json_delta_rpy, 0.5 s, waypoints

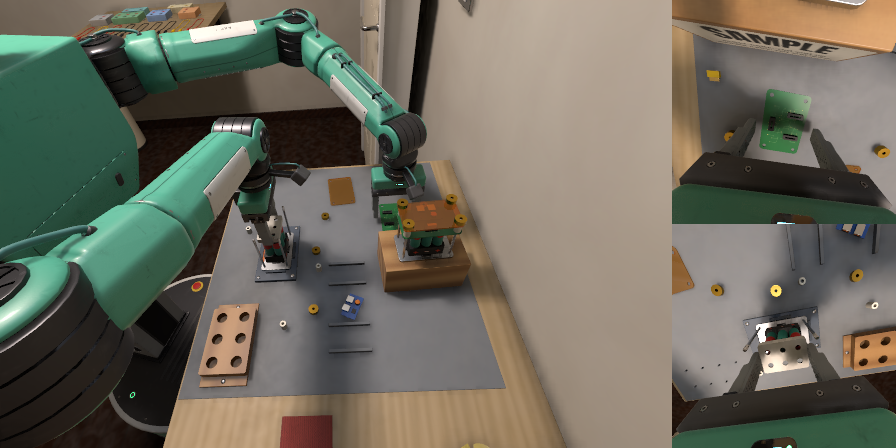R 435 94 99, 0 -1 -100, 26 -97 1, 65. L 681 251 29, 1 0 -100, -96 -27 -1, 80. Base. Camera 707 -286 592, -21 63 -75, 97 24 -7

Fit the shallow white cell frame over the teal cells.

{"right": {"position": {"x": 1.2, "y": -0.5, "z": -6.2}, "rotation": {"roll": 0.4, "pitch": -0.1, "yaw": 0.0}, "grip": 0.50}, "left": {"position": {"x": 0.1, "y": -0.1, "z": -0.1}}}
